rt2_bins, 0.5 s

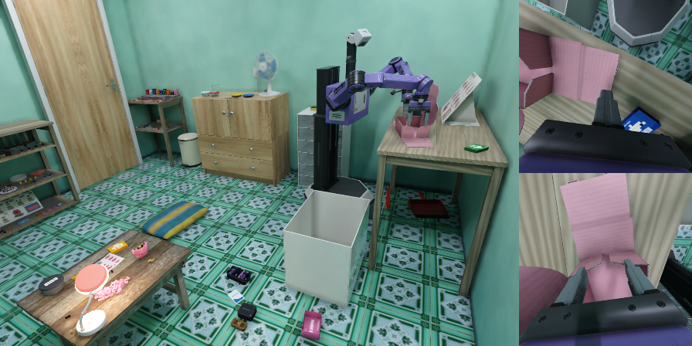R 525 -203 503, 1 0 -100, -91 -41 -1, 67. L 379 134 475, 10 -21 -97, -41 88 -24, 0. Base. Camera 871 -1907 950, -60 69 -40, 77 64 -7

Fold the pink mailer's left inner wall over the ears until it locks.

0 128 128 128 128 128 128 71 125 135 120 148 136 128 255 128 128 128
